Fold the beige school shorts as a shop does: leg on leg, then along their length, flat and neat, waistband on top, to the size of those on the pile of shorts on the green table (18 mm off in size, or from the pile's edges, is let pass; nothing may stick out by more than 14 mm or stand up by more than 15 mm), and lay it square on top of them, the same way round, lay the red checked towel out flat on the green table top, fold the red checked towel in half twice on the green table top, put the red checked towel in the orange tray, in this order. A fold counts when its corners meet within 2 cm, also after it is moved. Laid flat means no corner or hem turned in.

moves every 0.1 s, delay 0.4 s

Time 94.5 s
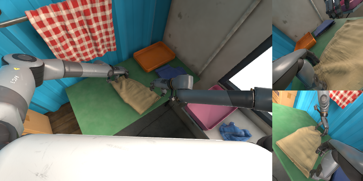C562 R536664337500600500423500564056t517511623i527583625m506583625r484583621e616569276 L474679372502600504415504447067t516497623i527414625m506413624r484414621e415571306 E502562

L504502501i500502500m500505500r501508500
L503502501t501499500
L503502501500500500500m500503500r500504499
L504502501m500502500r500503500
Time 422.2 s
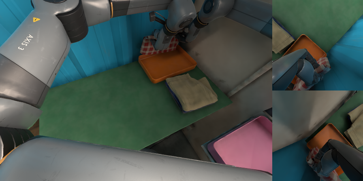C558 R562589401455541579528591469000t516530623i523546623m506546624r487547621e604539289 L521589383472541587495409541000t516472623i523456623m506455624r487453621e459533321 E508558

R500497501495500497500 L500498500494500497500
R500497501494500497500 L500498501494500497500
R500497501493500497500 L500497501493500497500
R500498501492500496500 L501498501492500497500
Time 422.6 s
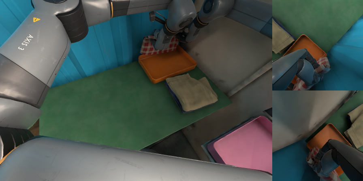C558 R562589401455542579528590468000t516530623i523546623m506546624r487547621e604539290 L521589383472542586495410542000t516472623i523456623m506455624r487453621e460533321 E508558

R501498501492500496500 L501499501492500496500
R501499501492501496500 L500499501492500496500
R500500502493501496500 L499500501493500497500
R499502502493500496500 L500502501493500497500
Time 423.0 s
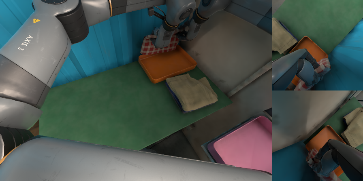C558 R563588401457551574532586460000t516530623i523546623m506546624r487547621e600538293 L522588383474551582491414551000t516472623i523456623m506455624r487453621e459534321 E508558

R500506502493500497500 L500506502493500497500
R500509503494500497500 L500510503493500497500
R500510503495500497500 L500511503494500497500
R499508502495500498500 L500509502496500498500
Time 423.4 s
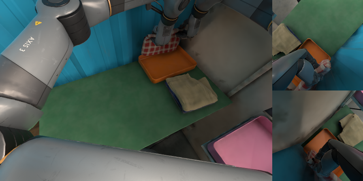C558 R563588401461562568536578450000t516530623i523546623m506546624r487547621e592536297 L522588383477562575487422561000t516472623i523456623m506455624r487453621e460536322 E508558

R499504501 L500505501
R500501500
L500499499500500500500
hold
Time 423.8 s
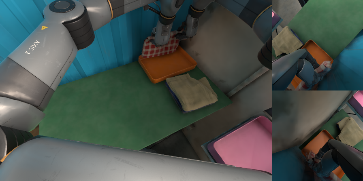C558 R563592402463570561540571442000t516530623i523546623m506546624r487547621e584538302 L522592384480571568483429569000t516472623i523456623m506455624r487453621e461539321 E508558

L499500500
hold
hold
R499499500 L499500500
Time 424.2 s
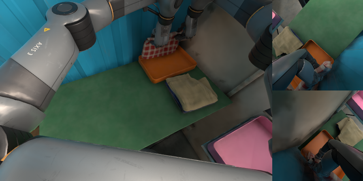C558 R563593402464572559541569440000t516530623i523546623m506546624r487547621e581539303 L522593384481572567483431570000t516472623i523456623m506455624r487453621e462540322 E508558

hold
hold
hold
hold
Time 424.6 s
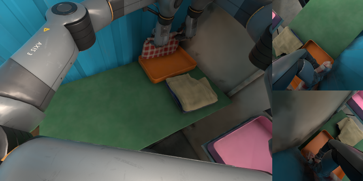C558 R563594402464572559541569440000t516530623i523546623m506546624r487547621e581539303 L522594384481572567483431570000t516472623i523456623m506455624r487453621e462540322 E508558

hold
hold
hold
hold
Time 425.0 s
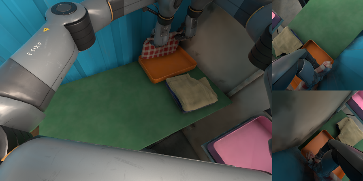C558 R563593403464572559541569440000t516530623i523546623m506546624r487547621e581539303 L522594385481572567483431570000t516472623i523456623m506455624r487453621e462540322 E508558

hold
hold
hold
hold
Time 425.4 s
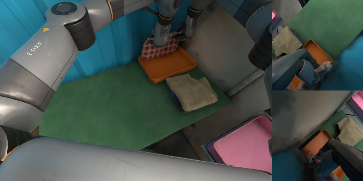C558 R563593403464572559541569440000t516530623i523546623m506546624r487547621e581539303 L522594385481572567483431570000t516472623i523456623m506455624r487453621e462540322 E508558

hold
hold
hold
hold
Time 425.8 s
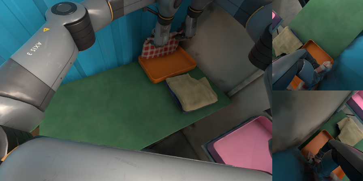C558 R563593403464572559541569440000t516530623i523546623m506546624r487547621e581539303 L522594385481572567483431570000t516472623i523456623m506455624r487453621e462540322 E508558

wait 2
R500503500 L500503500
R499507501 L500507501
R499509501 L499509501
R500508500 L499508501
R501507497 L501506498
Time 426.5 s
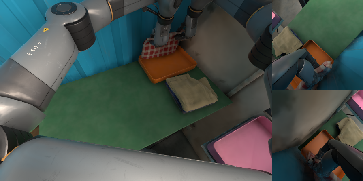C558 R563593403464572559541569440000t516530623i523546623m506546624r487547621e581539303 L522594385481572567483431570000t516472623i523456623m506455624r487453621e462540322 E508558

R502505494 L503504494
R505503490 L504503490
R506503487 L505503487
R506503487 L506504486499500500500
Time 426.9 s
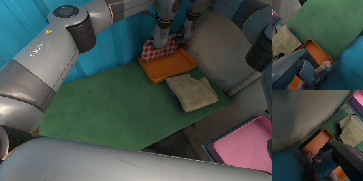C558 R563597403464572559541569440000t516530623i523546623m506546624r487547621e580541303 L522597385480572567483431570000t516472623i523456623m506455624r487453621e462542322 E508558

R506504487499500500500 L506504487
R505505488498500499500 L505505488498500499500
R505506488498500499500 L504506489498500499500
R504506489497500499500 L504506490498500499500
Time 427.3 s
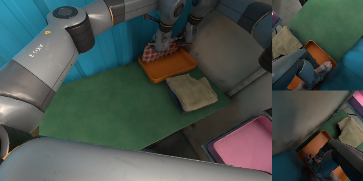C558 R564599398464572559541569441000t516530623i523546623m506546624r487547621e587540301 L524599381481572567483430570000t516472623i523456623m506455624r487453621e461542322 E508558

R504507490497500499500 L504506490498500499500
R504507492497500499500 L504507491497500499500
R504507493497500499500 L503507493497500499500
R502507494497500499500 L503507494497500498500
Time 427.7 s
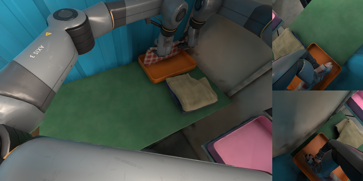C558 R567601393465574558541568439000t516530623i523546623m506546624r487547621e593540297 L526602375481574565482432572000t516472623i523456623m506455624r487453621e460543322 E508558

R502507494498500499500 L503507494497500498500
R502507495498500499500 L502507495498500499500
R502506496498500499500 L501506496
L500503498499500500500
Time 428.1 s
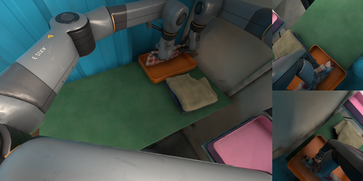C558 R569605390466577554542564436000t516530623i523546623m506546624r487547621e594540296 L527605372482577562481436574000t516472623i523456623m506455624r487453621e460545322 E508558

L500501499
hold
hold
hold
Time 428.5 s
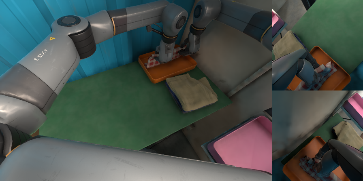C558 R569608388467579552543562434000t516530623i523546623m506546624r487547621e595541296 L528608370483578560480438576000t516472623i523456623m506455624r487453621e460547322 E508558

hold
L500499500
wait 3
R501503499 L501502499
R501506498 L501505498
R502508497 L501508498
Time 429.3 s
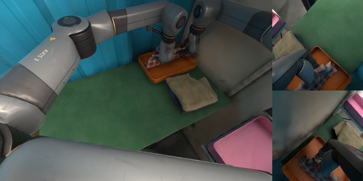C558 R569608388467579552543562434000t516530623i523546623m506546624r487547621e595541296 L529608369483579559480438576000t516472623i523456623m506455624r487453621e460547322 E508558

R502509497 L502510498
R501510497 L502510498
R501511498e500501500 L502511497
R501511498499500499500 L501511497499500499500
R501511498 L501511498
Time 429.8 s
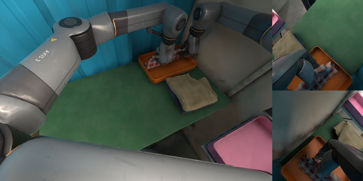C558 R570610387467579552543562434000t516530623i523546623m506546624r487547621e595542296 L529610369483579559480438576000t516472623i523456623m506455624r487453621e460548322 E508558

R500511498499500500500 L500511498499500499500
R501509498498500500500 L500510498498500499500
R501508499498500499500 L500508499
R500506499 L501506499
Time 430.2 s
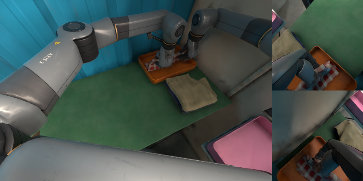C558 R570615386468579552543561434000t516530623i523546623m506546624r487547621e595544296 L530615368484579559480439577000t516472623i523456623m506455624r487453621e461551321 E508558

R499504499 L500504500
R500501500 L500501500
hold
hold
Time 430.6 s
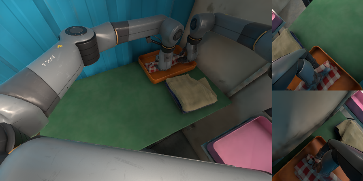C558 R571620385468581550544559432000t516530623i523546623m506546624r487547621e594546297 L530620367485581557479441578000t516472623i523456623m506455624r487453621e461553321 E508558

R499496501501500500500 L500496500
R499492501502500501500 L499492501501500501500
R499490502502500501500 L498490503502500501500
R499489503502500501500 L498490503503500501500
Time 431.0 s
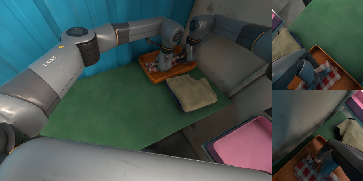C558 R571621385468581550544559432000t516530623i523546623m506546624r487547621e594546297 L530621367485581557479441578000t516472623i523456623m506455624r487453621e462554321 E508558

R498488504503500501500 L498489503503500501500
R498488504503500502500 L498488504503500502500
R498488505503500502500 L498487505504500502500
R498488505504500502500 L498488506504500502500
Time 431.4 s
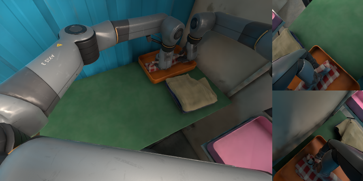C558 R570617386467579552544561434000t516530623i523546623m506546624r487547621e595545296 L530617368484579559480439577000t516472623i523456623m506455624r487453621e461552321 E508558

R497488506505500502500 L497488506504500502500
R497487507505500502500 L497487506505500502500
R496487507506500502500 L496488507506500502500
R495488508506500503500 L496488509506500503500
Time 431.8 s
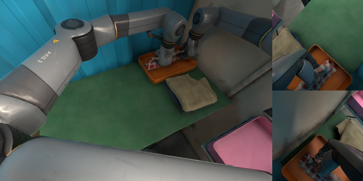C558 R569612388466576555542565437000t516530623i523546623m506546624r487547621e596543296 L529612370482575563481434573000t516472623i523456623m506455624r487453621e461549322 E508558

R496490509506500503500 L496490509506500503500
R496492510506500503500 L496492509506500503500
R495495511506500503500 L495494511506500502500
R494497512506500502500 L495496512505500502500
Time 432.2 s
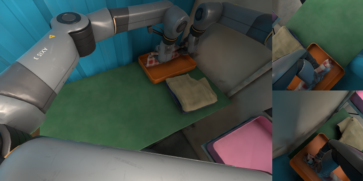C558 R568606392463570561540572443000t516530623i523546623m506546624r487547621e598541294 L527607374480570569484428568000t516472623i523456623m506455624r487453621e460545322 E508558

R494498512505500502500 L494498512505500502500
R495499512504500502500 L495499512504500502500
R495500511503500501500 L495500511503500502500
R495500509502500501500 L496500510502500501500
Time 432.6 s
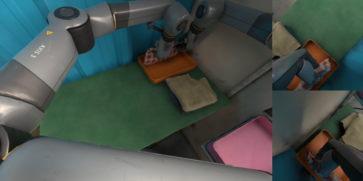C558 R566603397460562567536578449000t516530623i523546623m506546624r487547621e598541294 L525603379477562575487422561000t516472623i523456623m506455624r487453621e461542322 E508558

R495500508502500501500 L496500509502500500500
R496500507 L496500507502500500500
R498500504501500500500
hold
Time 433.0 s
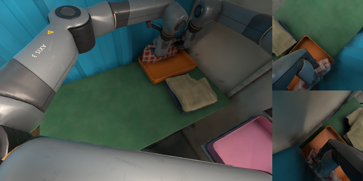C558 R563603402459558571535581453000t516530623i523546623m506546624r487547621e595543296 L523603384475558578489418557000t516472623i523456623m506455624r487453621e461542322 E508558

R501500500
hold
hold
hold
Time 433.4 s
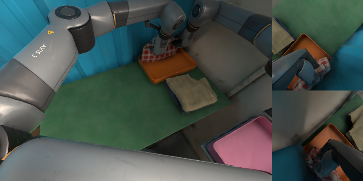C558 R562603404458556571534582455000t516530623i523546623m506546624r487547621e593544298 L522603386475556579489417555000t516472623i523456623m506455624r487453621e461542322 E508558

hold
hold
hold
R500496500 L500497500
R500493500 L500493500
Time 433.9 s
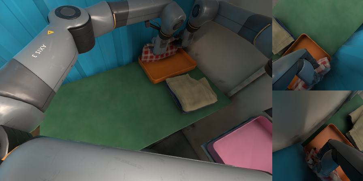C558 R562603404459556572534582455000t516530623i523546623m506546624r487547621e593544298 L521603386475556579489417555000t516472623i523456623m506455624r487453621e461542322 E508558

R500491500 L500491501
R499491501 L499491501
R499491501 L499492501
R499492502 L499492502
R499493503 L498493503
R498495503 L498495503
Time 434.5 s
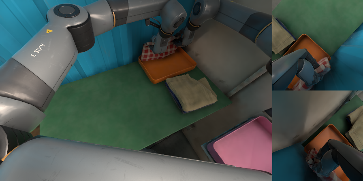C558 R562600404459556572534582455000t516530623i523546623m506546624r487547621e593543297 L522600386475556579489417555000t516472623i523456623m506455624r487453621e461541322 E508558

R497496504 L498496504
R497497505 L498497505
hold
hold
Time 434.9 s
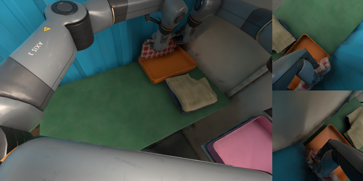C558 R562597405458556571534582455000t516530623i523546623m506546624r487547621e592542298 L521597387475556579489417555000t516472623i523456623m506455624r487453621e461539322 E508558

hold
hold
hold
R500500500
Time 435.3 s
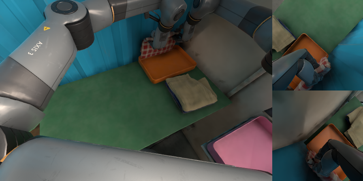C558 R561596407459556571534582455000t516530623i523546623m506546624r487547621e590542299 L520596389475556579489417555000t516472623i523456623m506455624r487453621e461539322 E508558

hold
hold
hold
hold
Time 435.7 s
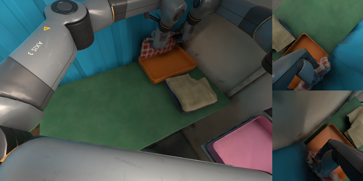C558 R561596407459556572534582455000t516530623i523546623m506546624r487547621e590542299 L520596389475556579489417555000t516472623i523456623m506455624r487453621e461539322 E508558

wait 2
R500502500499500500500 L500502500499500500500
R500504500498500499500 L500504500498500500500
R500505499497500499500 L500505499497500499500
R500505498497500499500 L501505498497500498500
R501504497497500498500 L501505497497500498500
R503504496497500498500 L502504495496500498500
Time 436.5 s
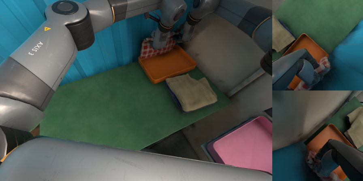C558 R561597407459557571534582454000t516530623i523546623m506546624r487547621e589542300 L520597389475557578489418556000t516472623i523456623m506455624r487453621e462539322 E508558

R503503494496500498500 L503503493496500498500
R503503491496500498500 L503503492496500499500
R503502491496500498500 L503503491496500499500
R504503491496500498500 L504503491496500498500
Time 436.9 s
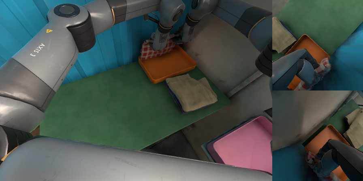C558 R561599406460561568536579450000t516530623i523546623m506546624r487547621e587543301 L521599388476561575487421560000t516472623i523456623m506455624r487453621e462541322 E508558

R504503493496500498500 L503503492497500498500
R503503493496500499500 L502503494497500498500
R502502494497500499500 L502503495497500499500
R503502495498500499500 L502502495497500499500
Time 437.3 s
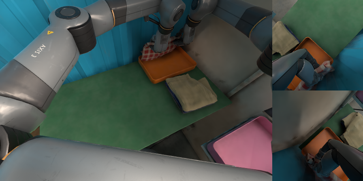C558 R563601402462567564538575446000t516530623i523546623m506546624r487547621e587542300 L522601384478567571485425565000t516472623i523456623m506455624r487453621e462542322 E508558

L502501496
hold
hold
hold
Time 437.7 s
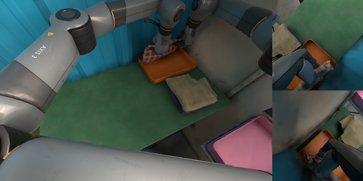C558 R564602399463570561540571442000t516530623i523546623m506546624r487547621e588542300 L524602381480570568484429568000t516472623i523456623m506455624r487453621e461543322 E508558

hold
hold
hold
hold
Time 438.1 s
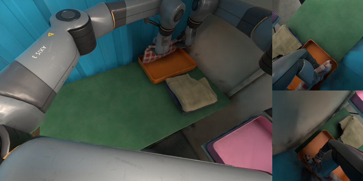C558 R565602399463571560540571442000t516530623i523546623m506546624r487547621e588542300 L524602381480571568483430569000t516472623i523456623m506455624r487453621e461544322 E508558

R501501497499500499500 L501501497
R502502494498500499500 L502502494498500499500
R504503492498500499500 L503503492497500499500
R504504491497500499500 L504504491497500499500
R504505490497500499500 L505505490497500499500
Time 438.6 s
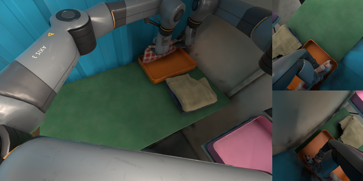C558 R565602399463571560540570442000t516530623i523546623m506546624r487547621e588542300 L524602381480571568483430569000t516472623i523456623m506455624r487453621e461544322 E508558

R505506490497500498500 L504506490497500498500
R505507489496500498500 L504507490496500498500
R504508489496500498500 L504508490496500498500
R504509490496500498500 L504509490496500498500
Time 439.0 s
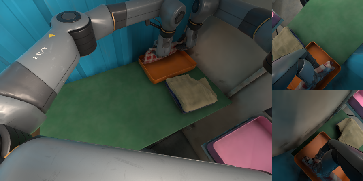C558 R566604395464574557541567439000t516530623i523546623m506546624r487547621e590542299 L526604377481574565482433572000t516472623i523456623m506455624r487453621e461545322 E508558

R505509490496500499500 L504509490496500498500
R504509491496500499500 L504509491496500498500
R504509492496500498500 L504509492497500499500
R503509492496500498500 L503509492497500499500
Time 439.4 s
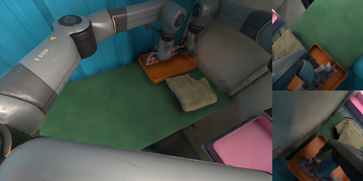C558 R568608391467578553543563435000t516530623i523546623m506546624r487547621e592542298 L528608373483578560480437575000t516472623i523456623m506455624r487453621e461547322 E508558

R503508493497500499500 L503508493497500498500
R502507494498500499500 L503507494497500498500
R502505495498500499500 L502505495
R501503497 L501503497499500500500
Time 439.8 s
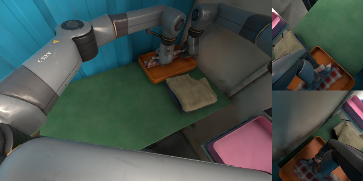C558 R570612387469582549545558432000t516530623i523546623m506546624r487547621e593543298 L529612369485581556479442579000t516472623i523456623m506455624r487453621e461550322 E508558

hold
hold
hold
R500501499499500499500 L500501499499500500500
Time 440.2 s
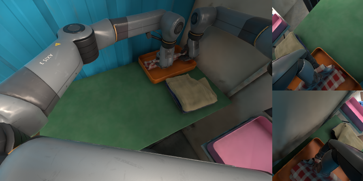C558 R571615384470584546545555430000t516530623i523546623m506546624r487547621e593544297 L531615366486584553478445580000t516472623i523456623m506455624r487453621e461552321 E508558

R501503497498500499500 L501503497498500499500
R502505497498500499500 L502505495498500499500
R502506496498499499500 L502506495498499499500
R502506495497499499500 L503507494497499498500
R502507495497499498500 L503507494497499498500
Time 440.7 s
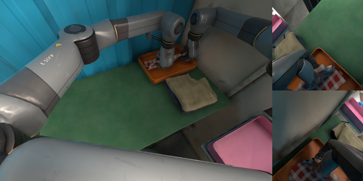C558 R571615384470584545546554429000t516530623i523546623m506546624r487547621e593544298 L531615366486584552478446581000t516472623i523456623m506455624r487453621e461552321 E508558

R502507495497499498500 L503507494497499499500
R502507495496499498500 L502506494496499499500
R502506495496499499500 L502506494496500498500
R502506496497499499500 L502506494497500498500
